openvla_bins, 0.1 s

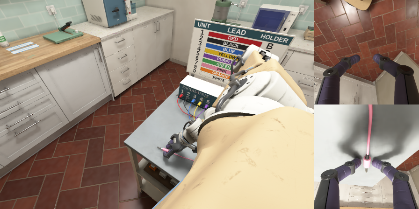R 46 213 691, -42 52 74, -38 64 -66, 20, tips 0 -19 146, 0 18 146. L -424 389 174, -9 71 69, -8 69 -72, 25, tips 0 21 146, 0 -20 147. Base. Head -55 44. Camera 650, 0 -72 -70

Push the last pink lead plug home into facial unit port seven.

128 128 128 128 128 128 28 128 132 128 128 123 128 128 128 128 128 128 128 51 128 128 128 128 128 128 128 128 128 128 128
